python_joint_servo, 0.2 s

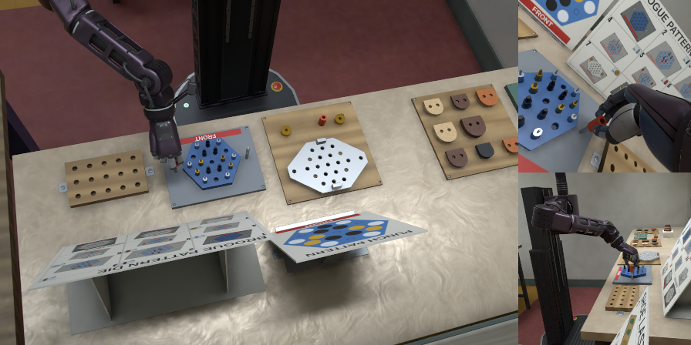R joints 83 81 -103 120 43 -49 62, 453 -314 884, 4 -1 -100, 100 -4 4, 9, tips 12 27 104, 21 50 105, 5 49 105, -8 36 47, -18 35 43. Torso joints 645. Base. Camera 964 -362 1908, -38 20 -90, 29 95 9
arm.servo_j([1.444, 1.412, -1.802, 2.102, 0.744, -0.852, 1.076])
arm.gripper.move(0.009)
arm.move_thumb(0.012, 0.027, 0.104)
arm.move_index(0.021, 0.050, 0.105)
arm.move_middle(0.005, 0.049, 0.105)
arm.move_ring(-0.008, 0.036, 0.047)
arm.move_little(-0.018, 0.035, 0.043)
torso.move(0.645)
base.move(0.000, 0.000, 0.000)

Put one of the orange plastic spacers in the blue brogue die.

arm.servo_j([1.428, 1.403, -1.807, 2.092, 0.722, -0.839, 1.093])
arm.gripper.move(0.000)
arm.move_thumb(0.013, 0.040, 0.100)
arm.move_index(0.019, 0.043, 0.103)
arm.move_middle(0.005, 0.043, 0.103)
arm.move_ring(-0.008, 0.035, 0.047)
